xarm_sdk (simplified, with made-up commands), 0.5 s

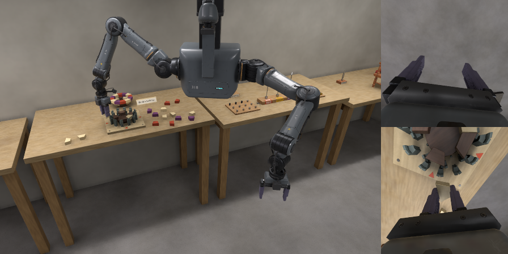R 29 -663 973, 0 0 -100, 45 89 1, 29. L 533 340 880, 0 0 -100, 0 100 0, 94. Base. Camera 1459 113 1782, -85 -13 -51, -14 99 -2
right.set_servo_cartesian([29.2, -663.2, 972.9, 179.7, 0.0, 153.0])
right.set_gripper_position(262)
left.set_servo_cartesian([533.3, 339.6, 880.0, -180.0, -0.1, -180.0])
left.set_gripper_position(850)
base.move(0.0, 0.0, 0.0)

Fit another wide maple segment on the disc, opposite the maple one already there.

right.set_servo_cartesian([-67.4, -642.3, 970.8, 180.0, -0.2, 162.0])
right.set_gripper_position(188)
left.set_servo_cartesian([533.6, 339.2, 880.3, -180.0, 0.0, -180.0])
